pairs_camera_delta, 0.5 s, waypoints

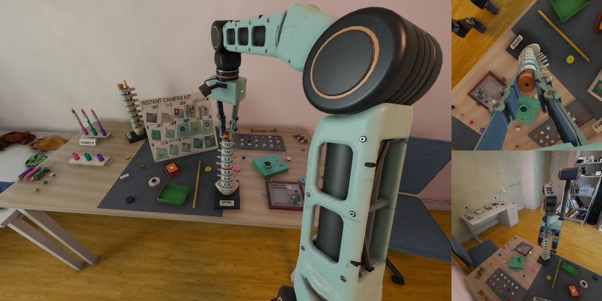R 6 -66 615, 0 77 63, -84 -34 43, 26. Base. Camera 703, 0 -77 -63

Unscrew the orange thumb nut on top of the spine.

position x=-2 y=-1 z=-1 rotation rx=+0.1 ry=+20.5 rz=+16.8 grip=+11 | base forward=+1 left=+0 turn_left=+0.0
